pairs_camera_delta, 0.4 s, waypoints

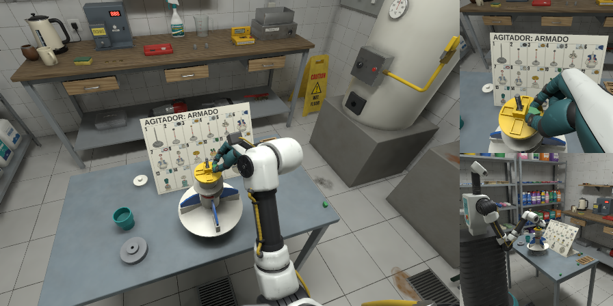R -38 37 625, -62 58 53, -10 -73 67, 0, tips 16 36 124, 17 58 126, 6 45 63, -10 43 56, -22 42 51. Base. Head -18 42. Camera 733, 1 -72 -70

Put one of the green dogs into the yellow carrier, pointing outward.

position x=-3 y=+0 z=+3 rotation rx=-3.5 ry=-1.1 rz=-6.8 grip=-1 thumb thumb_x=+2 thumb_y=+12 thumb_z=-4 index index_x=+1 index_y=-12 index_z=-4 middle middle_x=+0 middle_y=+0 middle_z=+0 ring ring_x=+1 ring_y=-1 ring_z=+0 little little_x=+1 little_y=-1 little_z=+0 | base forward=+0 left=-1 turn_left=+0.0
